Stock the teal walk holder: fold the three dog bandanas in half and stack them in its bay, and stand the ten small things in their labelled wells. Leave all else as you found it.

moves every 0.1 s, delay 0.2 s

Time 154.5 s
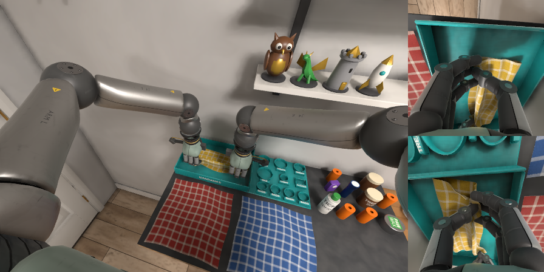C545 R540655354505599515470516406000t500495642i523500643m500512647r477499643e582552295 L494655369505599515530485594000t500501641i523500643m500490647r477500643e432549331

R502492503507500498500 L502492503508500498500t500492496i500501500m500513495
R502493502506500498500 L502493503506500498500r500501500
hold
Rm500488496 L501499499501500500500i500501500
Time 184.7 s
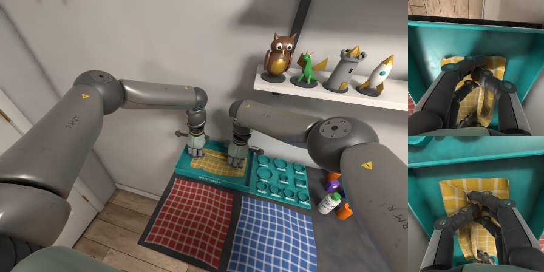C545 R539659366501600504469504405000t500497642i523499643m500513648r477498643e563559297 L496659378501600504530496595000t500504644i523507643m500488648r477507643e444554333

hold
L500501499
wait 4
Rt500505497i500503501m500490496r500503501 Lt500492495i500497501m500512495r500497501
Rt500490501i500517503m500503498r500517503 Lt500508500i500481504m500498498r500481504
Rt500473503i500528503m500517499r500527503 Lt500527502i500465504m500482499r500464504
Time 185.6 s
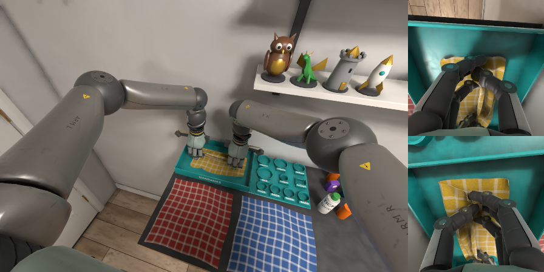C545 R539659366501600504469504405000t500497642i523499643m500513648r477498643e563559298 L496659379501600504530496595000t500504644i523507643m500488648r477507643e445555333

Rt500468503i500531502m500520499r500531502 L501501498500501500500t500533502i500462502r500462502
Rt500473502i500525501m500524501r500525501 Lt500528501m500475499
Ri500519500m500519500r500520500 Li500484499m500478499r500482499
Ri500514500m500514500r500515500 L500500498m500481498r500489499
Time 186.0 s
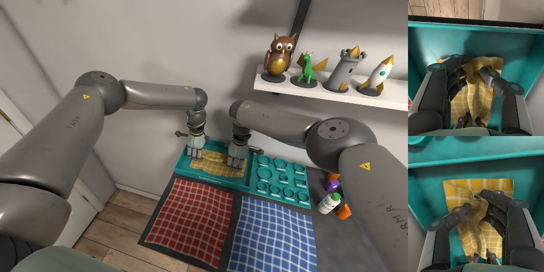C545 R539660366501600504469504405027t500479645i523521646m500523646r477520646e563559297 L496659379501600503531496595024t500521645i523480647m500479647r477480647e445555333

Ri500510500m500510500r500511500 Li500497500m500487499r500494500
Rm500505500r500507500 Lr500498500
Rt500502500i500503500m500503500r500503500 Lt500499500
Rt500508499i500495500m500495500r500495500 Lt500493499i500503499m500505501r500503500
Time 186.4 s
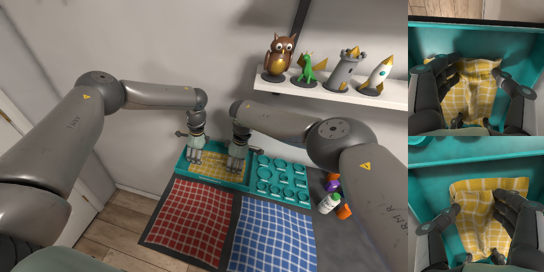C545 R539659366501600504469504405060t500463645i523539646m500542646r477539646e563559297 L496659379501600503531497595062t500537645i523465646m500457645r477462646e445555333

Rt500514497i500491500m500491500r500490500 Lt500487498i500507499m500510501r500506500
R501500497500500500500t500516496i500489499m500489499r500489499 Lt500483497i500509499m500512501r500509500
Rt500512498i500491500m500491500r500491500 Lt500488498
Rt500506500i500494500m500493500r500494500 Lt500494499i500505500m500507500r500506500
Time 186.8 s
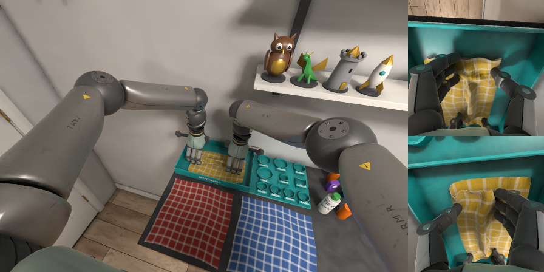C545 R539659366501600504469504405057t500467645i523540646m500542646r477540646e563559297 L496659379501600503531497595060t500535644i523466646m500456645r477463646e445555333

Rt500501501i500496500r500496500 Lt500499501i500504500m500506500r500504500
Ri500497500r500497500 Lt500501501
Rt500498501m500498500
Rt500498501 Lt500501501i500501501
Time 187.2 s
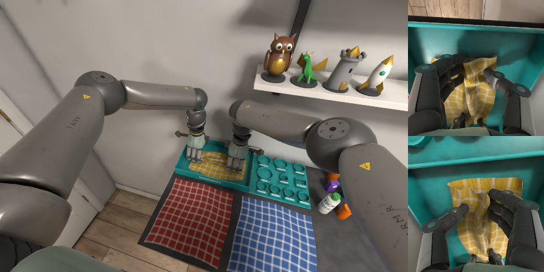C545 R539660366501600503469504405034t500479643i523529646m500531646r477529646e563559297 L496659379501600503531497595037t500522643i523474646m500467646r477472646e445555333

Ri500500501 Lt500502501
Rt500492502i500501501m500499501r500501501
Rt500489501i500505501m500502501r500505501
Rt500487501i500509501m500506501r500508501
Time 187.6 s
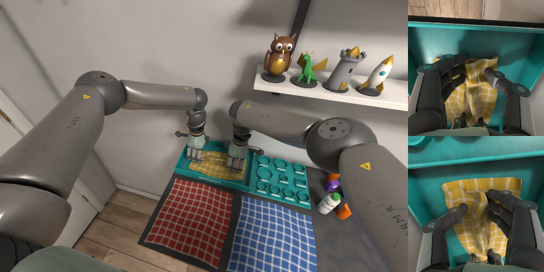C545 R539660366501600504469504405034t500478644i523527646m500529646r477527646e563559297 L496659379501600503531497595036t500524644i523476646m500469646r477473646e445555333

Rt500490500i500511500m500507500r500509500 Lm500500501
Ri500510500m500507500r500508500
Rm500506500r500506500
Ri500505500
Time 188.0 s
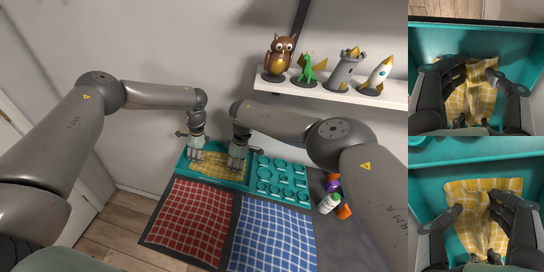C545 R540659366501600504469504405049t500466645i523533647m500533647r477533647e563559297 L496659379501600503531497595037t500524644i523476646m500470646r477473646e445555333

Ri500503500
Ri500501500m500501500
R500501498r500501500
Ri500499500
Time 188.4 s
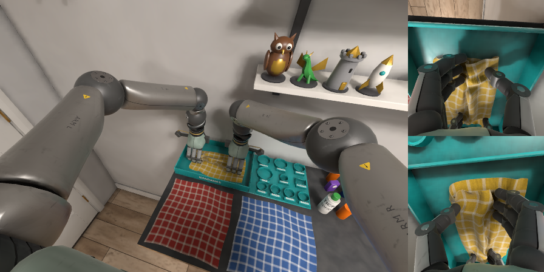C545 R540659366501600503469504405057t500463645i523539646m500538646r477538646e563559297 L496659379501600503531497595037t500524644i523476646m500470646r477473646e445555333

Ri500498500m500499500r500500501
hold
Ri500497500m500498500r500499500
hold
R501500498r500499500
Ri500498500
Rm500499500
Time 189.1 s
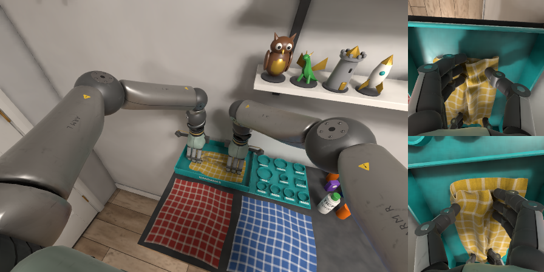C545 R539659366501600503469503405056t500463645i523537646m500537646r477537646e563559298 L496659379501600503531497595037t500524644i523476646m500470646r477473646e445555333

R501501498m500498500 L500500498
R500501497r500499500 L500500497
R500500495i500499501 L500500496
R500500495m500499501 L499500496
R500501495 L499500495
R499501494 L499500495
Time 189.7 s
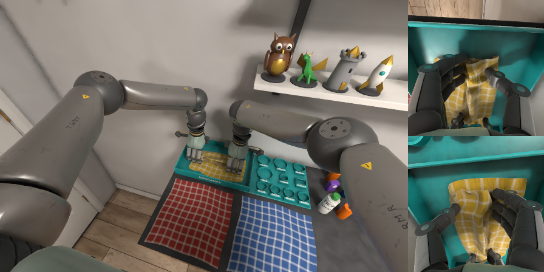C545 R539659365501600503469504405054t500463645i523535646m500535646r477535646e564559297 L496659378501600503531497595036t500524644i523476646m500471646r477473646e444555333

R499501494m500501500 L499500495
R500500495i500503500m500502500 L499500495
R500501495m500503500 L500500496
R500501495i500504500m500503500 L500500496
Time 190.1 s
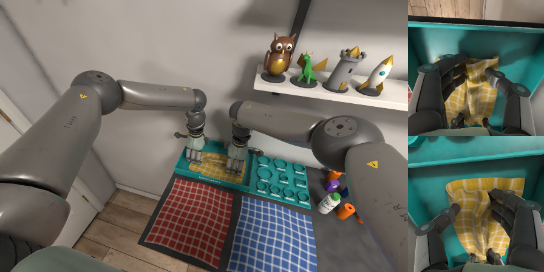C545 R539659364501600503469504405052t500463645i523533647m500533647r477535646e565558297 L496659377501600503531497595035t500524644i523476646m500472646r477473646e443555333

R500500495 L499500495
R499500495 L499500495
R499500495 L499500495
R500501495i500502501 L499500496
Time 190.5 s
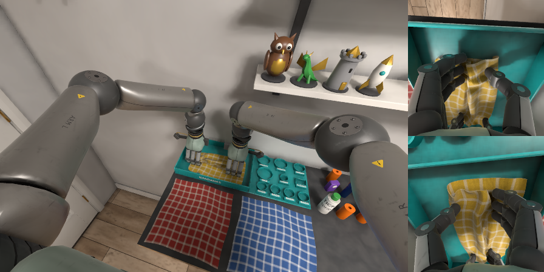C545 R539659363501600503469504405054t500463645i523535646m500535646r477535646e567557297 L495659375501600503531497595035t500524644i523476646m500472646r477473646e442554333

R500500495 L499500496
R500500495 L500500495
R500501495 L500500495
R500501495m500499500 L499500496
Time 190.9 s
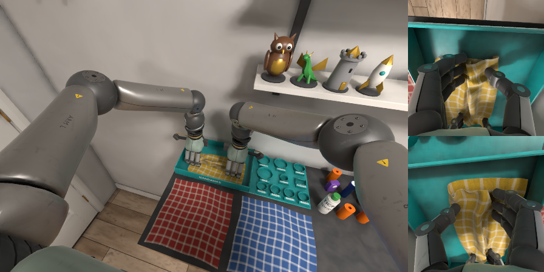C545 R538659361501600503469504405055t500463645i523536647m500536646r477535646e568557297 L495659374501600503531497595035t500524644i523476646m500472646r477473646e440554333

R499500495 L499500495
R499500495 L499500495
hold
L500500498
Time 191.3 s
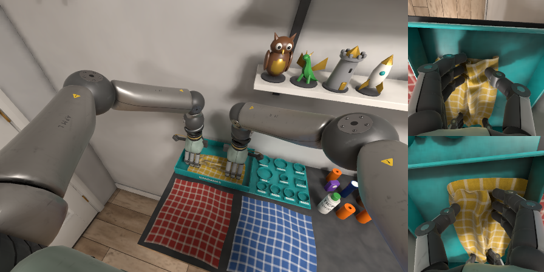C545 R537659360502600503469504405055t500463645i523535647m500536647r477535646e569557297 L494659372501600503531497595035t500524644i523476646m500472646r477473646e439554333

hold
Ri500503500
hold
R501500498500500501500 L500499498500499500500
L500499498499499500500
R501499498499500501500 L500498498498500501500
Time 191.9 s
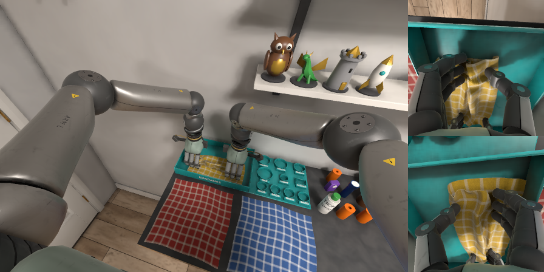C545 R537659359502600503469504405054t500463645i523536647m500536647r477535646e570556297 L494659372501600503531497595035t500524644i523476646m500472646r477473646e439554333

R500499498497500501500 L500496498497500501500m500499500
R500498498497500501500i500500501 L500496497
R500498498499500501500i500498500 L500497498499500500500t500504501i500497500m500503500
Lt500508501i500493500m500499500r500496501
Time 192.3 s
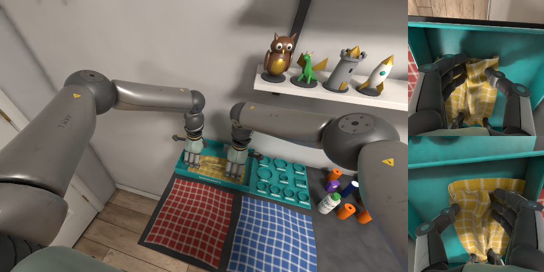C545 R537659359500600501470501405054t500463645i523538647m500536647r477535646e569557297 L494659371500600500531500595036t500524644i523476646m500470647r477473646e440554333

Lt500511500i500490500m500495500r500493500
Lt500510500i500491500m500493500r500492500
R501499498t500503500i500497500m500497500r500497500 Lt500495500i500505500m500505500r500505500
R501499498499500500500t500505500i500495500m500495500r500495500 L500499498499499501500t500495500i500505500m500505500r500505500
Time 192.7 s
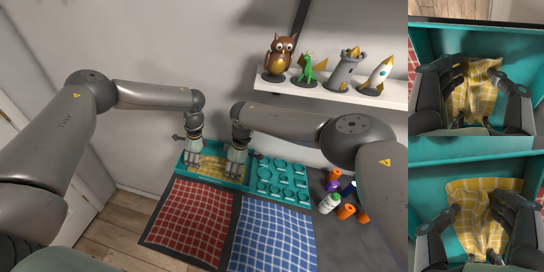C545 R537659359499600500470499405054t500463645i523536647m500536647r477535646e568557297 L494658371500600499531501595042t500530645i523470647m500470647r477470647e440554333

Ri500495500 Lt500495500r500505500
Rt500505500i500495500m500495500r500495500 Lt500495500i500505500m500505500r500504500
Rt500505500i500495500m500495500r500495500 Lt500495500i500505500m500505500r500505500
Ri500495500m500495500r500495500 Lt500495500i500505500m500505500
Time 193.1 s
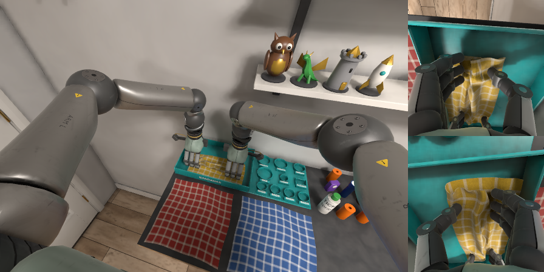C545 R537659359499600499470498405048t500466645i523533647m500532647r477532646e568557297 L494658371500600498530502595039t500529645i523472647m500472647r477472647e441554333

Rt500505500i500494500m500495500r500495500 Lt500495500i500505500m500505500r500505500
Rt500505500i500495500m500495500r500495500 Lt500495500i500505500m500505500r500505500
Ri500495500m500495500r500495500 Lt500495500i500505500m500505500r500505500
Rt500505500i500495500m500495500r500495500 Lt500495500i500505500m500505500r500505500
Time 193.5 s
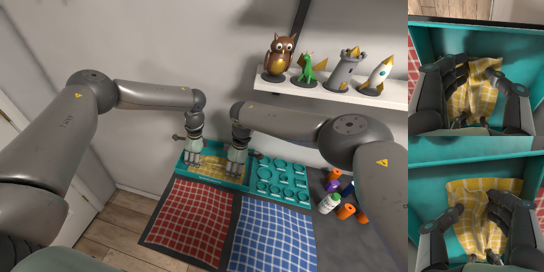C545 R537659359499600499470498405039t500470645i523528647m500527647r477527646e568557297 L494658371499600498530502595030t500525645i523477647m500477647r477476646e441554333

Rt500504500i500494500m500495500r500495500 Lt500495500i500505500m500505500r500505500
Rt500504500i500495500m500495500r500495500 Lt500495500i500505500m500505500r500505500
Rt500504500i500494500m500495500r500495500 Lt500495500i500505500m500505500r500505500
Rt500504500i500494500m500495500r500495500 Lt500495500i500505500m500505500r500505500
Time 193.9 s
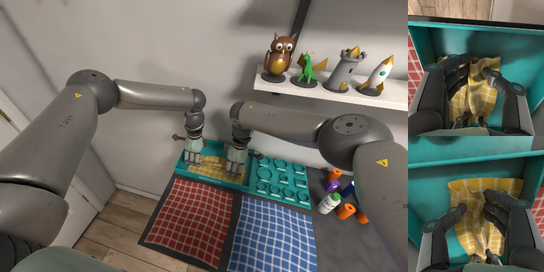C545 R537659359499600499470498405027t500476645i523521647m500521647r477521646e568557297 L494658371499600498530502595018t500519645i523483647m500483647r477483647e441554333

Rt500504500i500494500m500495500r500495500 Lt500495500i500505500m500505500r500505500
Rt500504500i500494500m500495500r500495500 Lt500495500i500505500m500505500r500505500
Rt500504500i500494500m500495500r500495500 Lt500495500i500505500m500505500r500505500
Rt500504500i500494500m500495500r500495500 Lt500495500i500505500m500505500r500505500
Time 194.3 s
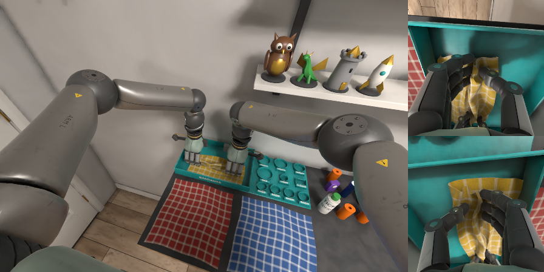C545 R537659359499600499470498405017t500480645i523514647m500515647r477515646e568557297 L494658371499600498530502595007t500514645i523489647m500489647r477488647e441554333

Rt500504500i500494500m500495500r500495500 Lt500495500i500505500m500506500r500505500
Rt500504500i500494499m500495500r500495500 Lt500494500i500506500m500506500r500505500
Rt500504500i500494499m500495500r500495500 Lt500494499i500506500m500508499r500505500
Rt500504500i500494500m500494500r500495500 Lt500495498i500502499m500505498r500502499
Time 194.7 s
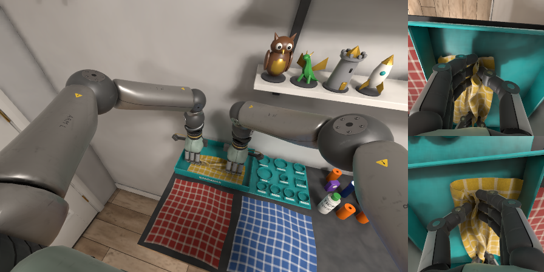C545 R537659359499600499470498405008t500484645i523508647m500510647r477510647e568557297 L494658371499600498530502595001t500510646i523494647m500492648r477494647e441554333

Rt500505500m500494500r500495500 Lt500488495i500505498m500510496r500505498
Rt500505500m500494499r500495500 Lt500482491i500507496m500513494r500507496
Rt500505500r500496500 Lt500480490i500507497m500515494r500508497
Rt500502499i500498499m500495498r500499499
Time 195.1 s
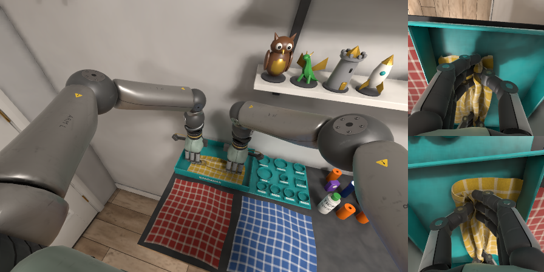C545 R537659359499600499470498405001t500487645i523502647m500506648r477504647e568557297 L494658371499600498530502595000t500509646i523499646m500492649r477498646e441554333

Rt500509496i500496498m500491497r500496498 Lt500483491
Rt500515493i500493497m500488495r500494497 Lm500517493
Rt500518491i500492496m500486494r500492496
Rr500494497
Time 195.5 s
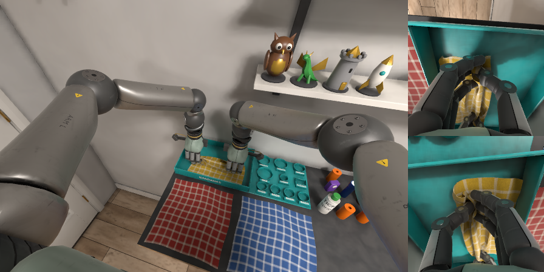C545 R537659359499600499470498405000t500488646i523500646m500506648r477501646e568557297 L494658371499600498530502595000t500506645i523506643m500490650r477504644e441554333

hold
Rt500516492
hold
hold
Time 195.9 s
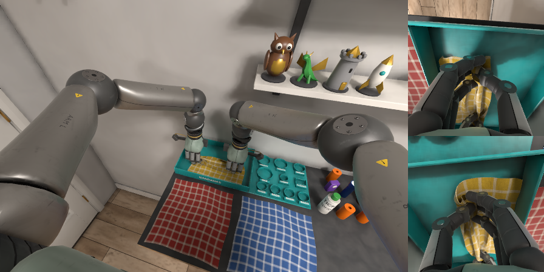C545 R537659359499600499470498405000t500490645i523493643m500507649r477496644e568557297 L494658371499600498530502595000t500506645i523506643m500490650r477504644e441554333

hold
R502499498501500500500 L500498499501500499500
R502498498503500500500 L500496499503500499500
R502496498505500499500 L500495500505500498500
R502493498507500499500 L501494500506500497500
R502492499509501498500 L500492500508500496500
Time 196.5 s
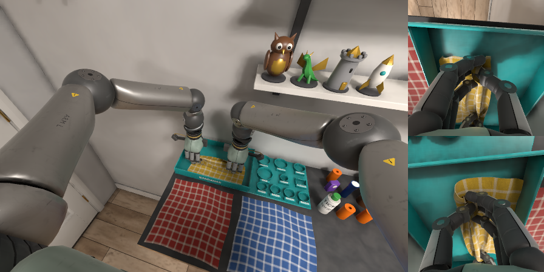C545 R537659359499600501470501405000t500491645i523492643m500507649r477496644e570556297 L494657371501600501530499595000t500505645i523506643m500490650r477504644e439553332

R503491500509501498500 L500491500509500496500
R503490500509500499500 L500491501509500496500
R503490501510500499500 L501491502509500495500
R503491501510500498500 L501491503509500495500
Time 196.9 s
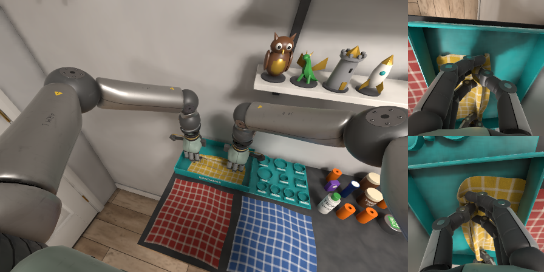C545 R538656359502599512469512406000t500491645i523492643m500507649r477496644e577553296 L494655372505599511530488595000t500505645i523506643m500490650r477504644e432552331

R504491502510501498500 L501491503509500496500
R503490503510501499500 L500491503509499495500t500484491
R504490503510501499500 L500490504508499495500
R505490503510501499500 L501490505508499495500
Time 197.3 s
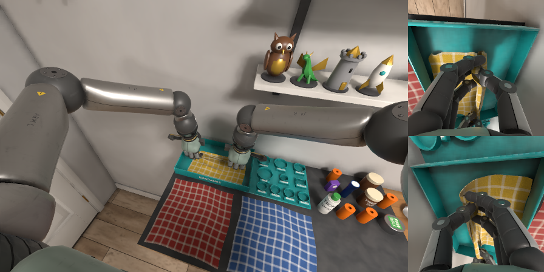C545 R539651361504596529470529409000t500491645i523492643m500507649r477496644e583549294 L495651374513596526528471591000t500505645i523506643m500490650r477503644e424551329

R506490504510501499500 L502490506509499495500
R506490505510501499500 L502491507509499495500
R506490506509501499500 L501490507509500496500
R506491506508501499500 L501491507508500496500
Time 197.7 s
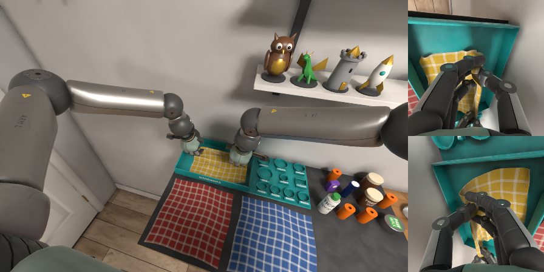C545 R540647364506590543469543415000t500491645i523492643m500507649r477497644e587547293 L496647378520590539524457587000t500505645i523506643m500490650r477503645e418551327

R505492505508501498500 L501492507507499496500
R505494504506501499500 L500494505505499497500
R504495502504500499500 L500495503504500498500
L500497501502500499500
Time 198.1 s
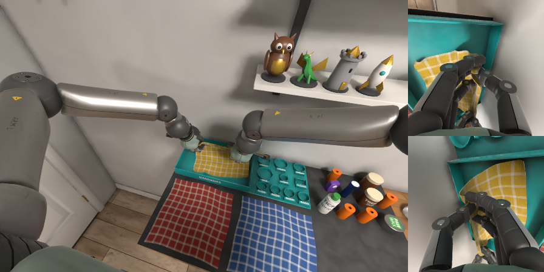C545 R541643367508585553469552420000t500491645i523492643m500507649r477497645e589545292 L496643381524585548521447582000t500505645i523506643m500489650r477502645e414552325

R503499499501500500500
hold
R503500499500501500500
hold
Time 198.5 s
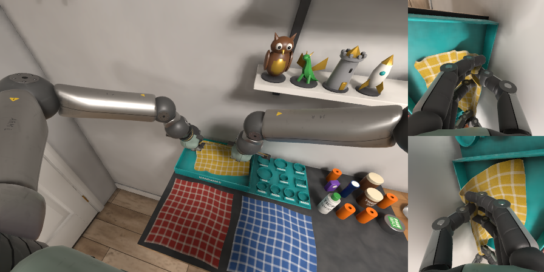C545 R542642368508582556470556423000t500491645i523492643m500507649r477497645e590545292 L497642382526582551520444581000t500505645i523506643m500489650r477502645e412552325

R502500498
R501498498501500499500 L498498500501500500500
R500496498502501499500 L498495500502499499500e499496499
R498493498503501499500e495496501 L497492500503499499500e497496498
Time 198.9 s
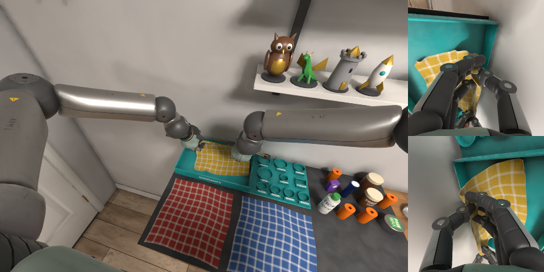C545 R542642368508582556469556423000t500491645i523492643m500507649r477497645e590545292 L497642382526582551520444581000t500505645i523506643m500489650r477502645e412552325

R496491499504501499500 L497490501504499498500
R494489499506501499500 L496488502505499497500
R493488499506502499500 L496487502506499497500
R493487500506502499500 L496485503506499498500
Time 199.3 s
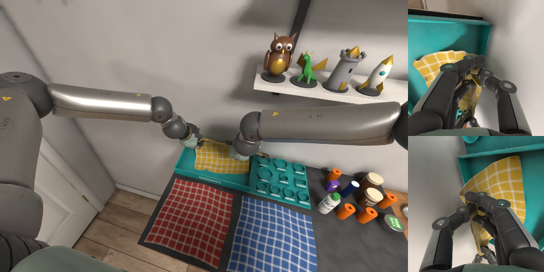C545 R540639368510579561469561427000t500491645i523492643m500507649r477497645e588543292 L496639383527579555517440578000t500505645i523506643m500489650r477502645e410551324

R493487500506501499500 L495485503505499498500
R492486500504500499500 L494485503504500498500
R491485500503500499500 L493484503503500498500
R491485501503501500500 L492484504503499498500
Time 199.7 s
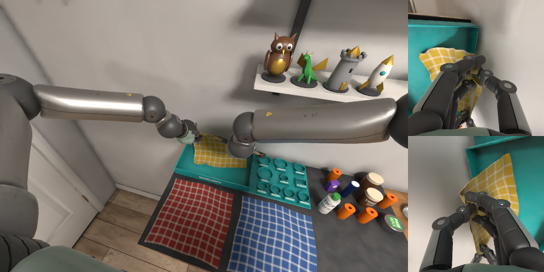C545 R536633369512573567469567433000t500491645i523492643m500507649r477497644e585541293 L493632385529573562514433573000t500505645i523506643m500489650r477502645e405551321

R491487501504501500500 L492485505503499498500
R494489500504501499500 L495487504503500499500
R496492499503500499500 L497490504503500499500
R499496500 L499495504
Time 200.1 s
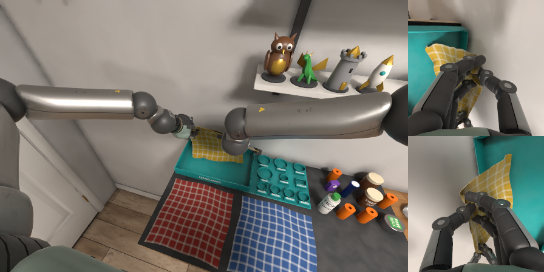C545 R532627370513569571469571436000t500491645i523492643m500507649r477497644e582539293 L490626387531569565512429570000t500505645i523506643m500489650r477503645e400550318

R501500500 L501500504
R503503502 L503502505
R504505504499500500500 L504504506499500501500
R504507505 L504506506
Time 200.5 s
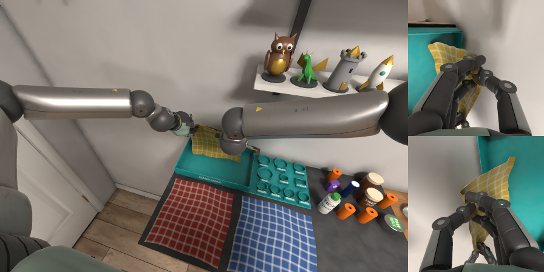C545 R532626370514568572470572438000t500491645i523492643m500507649r477497644e581538293 L489625389531568566511428568000t500505645i523506643m500489650r477503645e399550317

R505509506499500500500 L504508507e511500508
R506511508 L505511508500500501500
R507513509499500500500 L507513508
R508515508e498509502 L507515507499500501500
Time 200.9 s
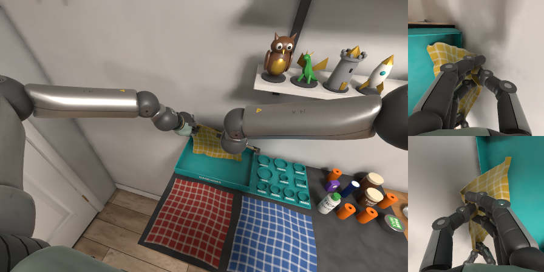C545 R533630374514569571470571436000t500491645i523492643m500507649r477497644e581541294 L491628393530569566512429569000t500505645i523506643m500489650r477503645e403550319

R508514507 L506514506
R506510505500500500500 L506510505
R505507503 L504508502
R503503500 L502503500
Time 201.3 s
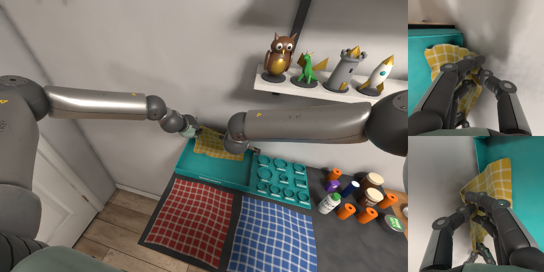C545 R536636377514570570470570436000t500491645i523492643m500507649r477497644e580544294 L494634396530570565513430570000t500505645i523506643m500489650r477503645e408553322

hold
R501499498
hold
hold
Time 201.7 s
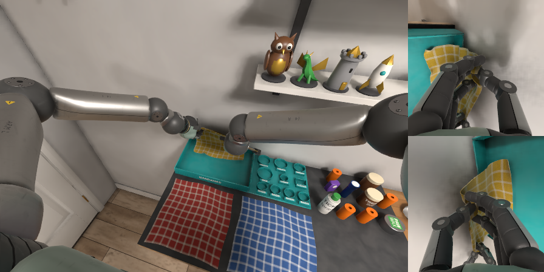C545 R537639378514570570470570436000t500491645i523492643m500507649r477497644e580546295 L495637397530570565513430570000t500505645i523506643m500489650r477503645e409554323

R501499498499500500500 L500499497499500500500
R500500496 L500500495
R499500494498500501500 L499500493498500501500
R498501492497499501500 L498501491
R498501490497499501500 L498501489497501501500
